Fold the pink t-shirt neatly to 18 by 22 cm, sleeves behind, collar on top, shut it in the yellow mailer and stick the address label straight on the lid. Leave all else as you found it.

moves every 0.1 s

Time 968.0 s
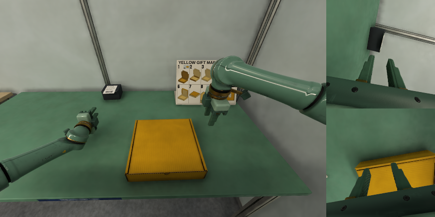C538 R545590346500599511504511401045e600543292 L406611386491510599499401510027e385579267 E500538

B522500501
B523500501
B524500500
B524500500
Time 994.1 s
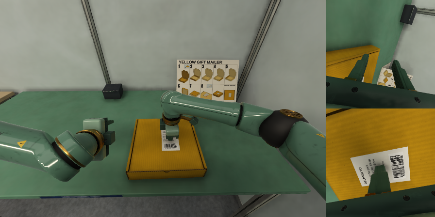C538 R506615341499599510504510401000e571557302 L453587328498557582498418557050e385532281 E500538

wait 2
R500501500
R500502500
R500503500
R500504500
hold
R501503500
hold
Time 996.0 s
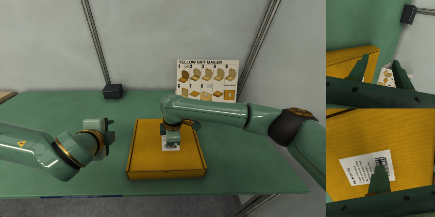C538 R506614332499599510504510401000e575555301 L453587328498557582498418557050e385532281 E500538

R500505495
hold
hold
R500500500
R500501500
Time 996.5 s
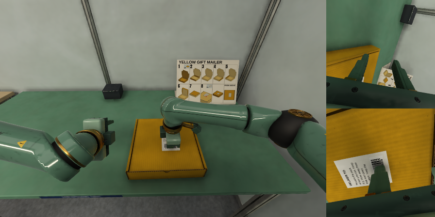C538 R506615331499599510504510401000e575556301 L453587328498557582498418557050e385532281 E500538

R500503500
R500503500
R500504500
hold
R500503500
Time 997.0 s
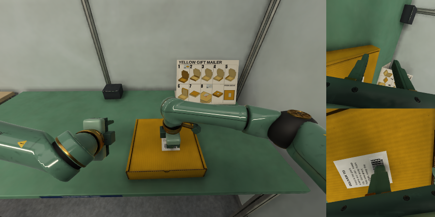C538 R506616332499600510504510401000e575557301 L453587328498557582498418557050e385532281 E500538

hold
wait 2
R500494499
R501484500500500500511
R506475500
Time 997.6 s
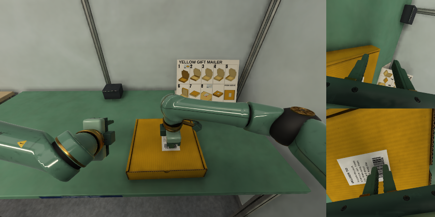C538 R507611331499600510504510401011e576555301 L453587328498557582498418557050e385532281 E500538

R512471500500500500513
R523472501 L500499499
R532475502500500500511
R536479501
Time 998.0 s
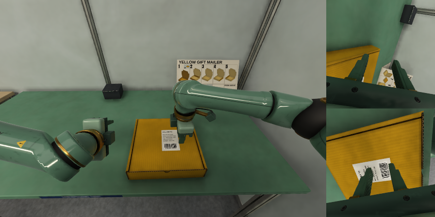C538 R517600332499599510504510401035e584547300 L453586328498557582498418557050e385532281 E500538

R536481500500500500510
R536482499
R536483499499500499511
R536485498
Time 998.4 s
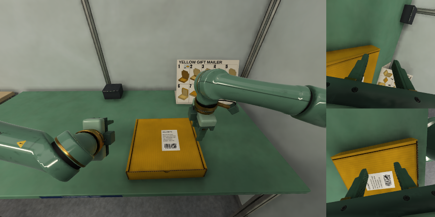C538 R532593332499599510504510401056e597543295 L453586328498557582498418557050e385532281 E500538

R535488497500500500504
R529491497
R521494497
R510497499
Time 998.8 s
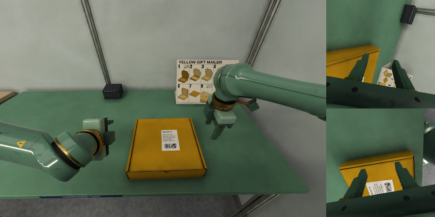C538 R543590331499599511504511401060e606541289 L453586328498557582498418557050e385532281 E500538

R503499500
hold
hold
hold
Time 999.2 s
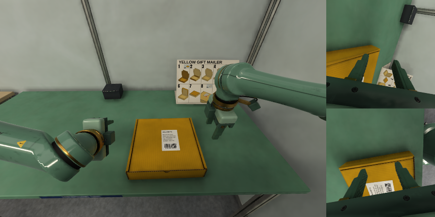C538 R544590331499599510504510401060e607541288 L453586328498557582498418557050e385532281 E500538

hold
hold
hold
hold
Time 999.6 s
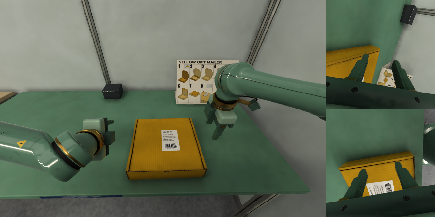C538 R544590331499599510504510401060e607541288 L453586328498557582498418557050e385532281 E500538

done
